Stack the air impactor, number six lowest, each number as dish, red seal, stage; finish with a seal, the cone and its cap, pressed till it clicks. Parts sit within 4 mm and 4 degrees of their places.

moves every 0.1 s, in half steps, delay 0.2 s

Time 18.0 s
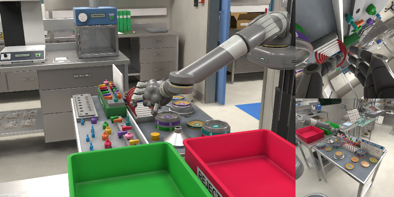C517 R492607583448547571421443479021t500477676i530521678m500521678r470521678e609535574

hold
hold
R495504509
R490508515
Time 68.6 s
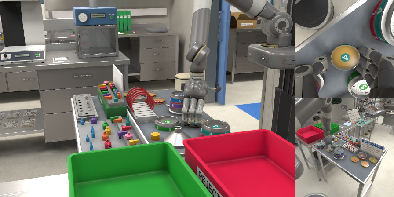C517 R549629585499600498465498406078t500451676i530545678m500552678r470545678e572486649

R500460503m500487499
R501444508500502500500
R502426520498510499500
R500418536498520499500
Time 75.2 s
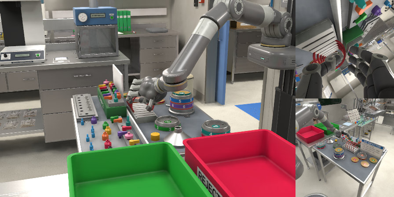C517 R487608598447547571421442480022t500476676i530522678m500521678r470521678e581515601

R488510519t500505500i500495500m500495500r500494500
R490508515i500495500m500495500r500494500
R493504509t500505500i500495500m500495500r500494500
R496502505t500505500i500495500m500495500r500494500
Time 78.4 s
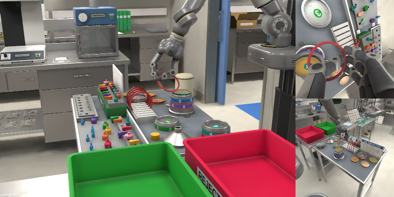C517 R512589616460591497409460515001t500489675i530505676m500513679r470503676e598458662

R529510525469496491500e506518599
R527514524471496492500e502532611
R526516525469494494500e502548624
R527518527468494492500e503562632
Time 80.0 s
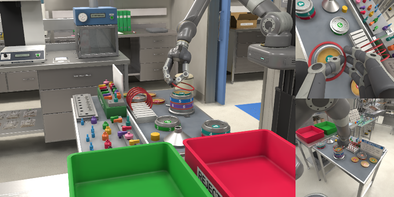C517 R528599628473581448404483523001t500489675i530505676m500513679r470503676e600478715

R500516503502500501500
R499514502t500504498m500492497
R498508499t500501499m500497499
R497504500t500499500i500501500m500501500r500501500
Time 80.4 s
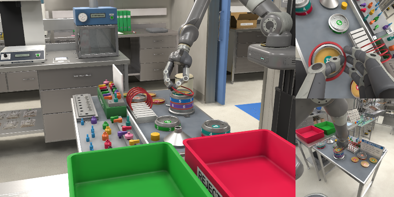C517 R527603627470581451405479523001t500489675i530505676m500513679r470503676e597476710

Rt500498500i500503500m500502500r500503500
R497500500t500497500i500504500m500503500r500504500
Rt500496500i500505500m500504500r500505500
Rt500490500i500512501m500508499r500514501
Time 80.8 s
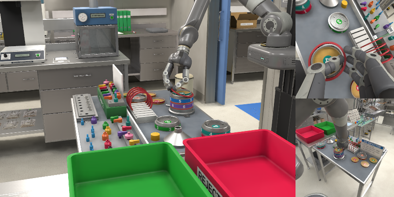C517 R527605627470582451405479523004t500487675i530505676m500514679r470503676e596477710

Rt500492500i500512502m500506499r500514502
Rr500511502
Ri500505501m500501500r500506501
R500498500
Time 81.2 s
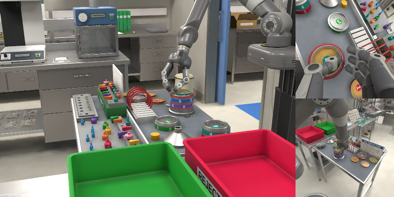C517 R527605627470582451405479523018t500479675i530516677m500521678r470515677e596477710

R502490501t500499500
R503480500
R505474494
R507472485
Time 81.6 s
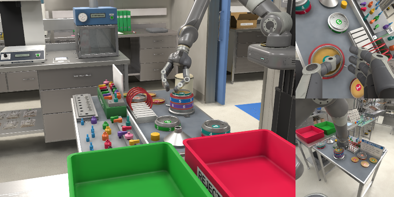C517 R527604627470582451405479523021t500477675i530521678m500522678r470521678e597476710

R516478464506496499500
R527486440510494497500
R533494422515490494500e482460410
R537500414519486492500t500497500i500504500m500503500r500503500e477468403
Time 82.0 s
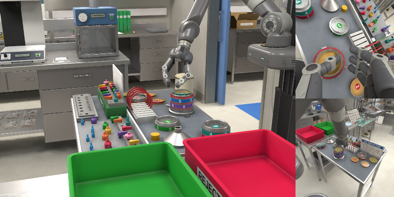C517 R529598624470582452405479522022t500477675i530521678m500522678r470521678e599471706

R537506414522484492500t500488500i500512500m500511500r500512500e476476397
R538508413523484493500t500480500i500520500m500519500r500520500e479484397
R539510411523484493500t500475500i500522500m500522500r500522500e479490397
R539512411522484492500t500472500i500526500m500525500r500526500
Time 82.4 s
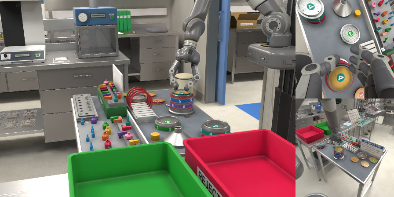C517 R537598606479589461402481510029t500473676i530525678m500525678r470525678e595464685

R541514410523484490500t500472500i500528500m500528500r500527500
R543516407525482491500t500475500i500524500m500524500r500524500
R544518402525482491500t500484500
R543520404525482491500
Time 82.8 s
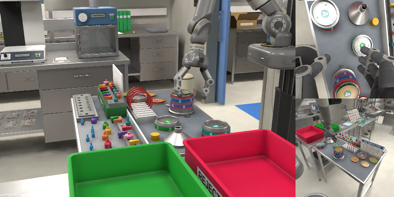C517 R546601587489596475401487495088t500443676i530556678m500555679r470555678e590464663

R540522407523484493500e475546402
R540524407522484495500
R538528416517488495500
R533530429508494496500
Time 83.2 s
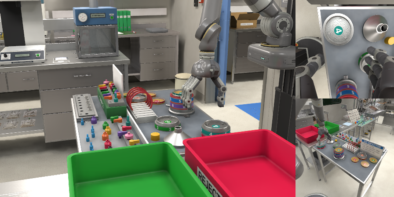C517 R556606566497600492402496480118t500429676i530570678m500569678r470570678e585472641

R521528453
R511522476
R504514488499500502500
hold
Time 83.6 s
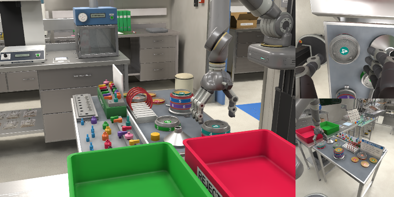C517 R563612551500600501403501475119t500428676i530570678m500570678r470570678e583481625

hold
hold
hold
hold
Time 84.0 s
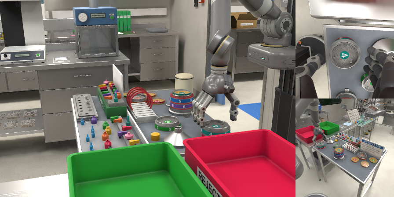C517 R564614549500600500403500475119t500428676i530570678m500570678r470570678e583482623

R502510501
R502522504
R500528503
R500530500t500506500i500496500m500497500r500496500
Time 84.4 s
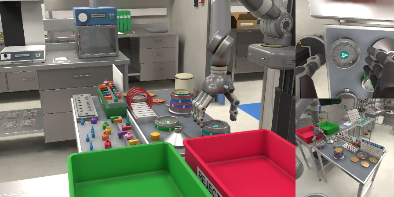C517 R564615549500600500403500475119t500428676i530570678m500570678r470570678e583483623

R501526498t500513500i500488500m500489500r500488500
R502522501i500488500m500489500
R500514500i500490500m500490500r500490500
R500508500t500503500i500499500m500497500r500499500
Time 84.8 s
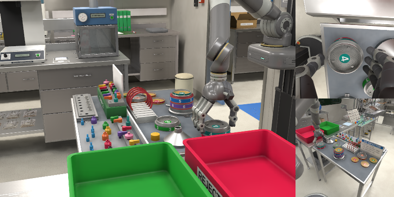C517 R564621550500600500403500475110t500433676i530565678m500566678r470565678e582486621

Rt500513501i500497501m500492501r500497501
Rt500522500i500493501m500487501r500492501
R499502502r500492500
R499502502t500525498i500486499m500479500r500486499
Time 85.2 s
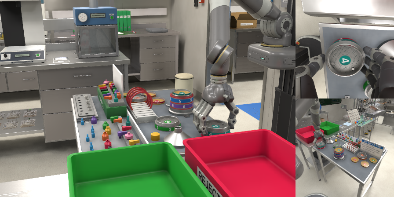C517 R564623550500600500403500475104t500436676i530558678m500564678r470558678e581487620

hold
Rr500486499
R502500501t500524498i500488499r500487499
R500490500t500523498i500489499m500481499r500489499
R500478500t500522499i500490500m500482500e501490511
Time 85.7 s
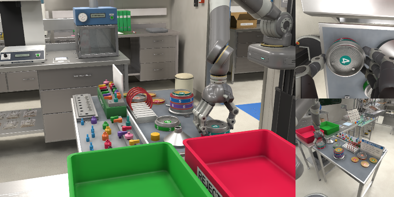C517 R564623550500600500403500475102t500438676i530556678m500563678r470556678e581487620

R498460506t500521499i500491500m500483500r500491500
R495450516t500520499i500492500m500484500
R486444540500496500500t500519500i500493500m500485501r500492500
R479448565500490500500
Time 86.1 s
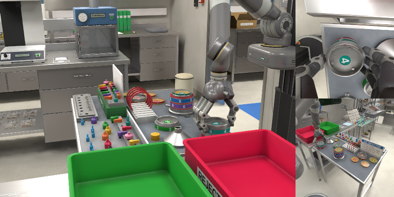C517 R564619550500600500403500475102t500437676i530555678m500563678r470556678e582484623

R470454586501482498500t500518500r500493500
R469462595501474498500m500485500e501468582
R466468598501468498500r500492500
R466472601501468498500
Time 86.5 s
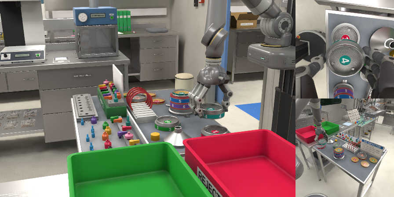C517 R559608563499600500406499467102t500437676i530556678m500563678r470556678e584475635

R466476601501468498500
R466478601500468500500
R465482602500468500500
R465484602501468498500e510492574
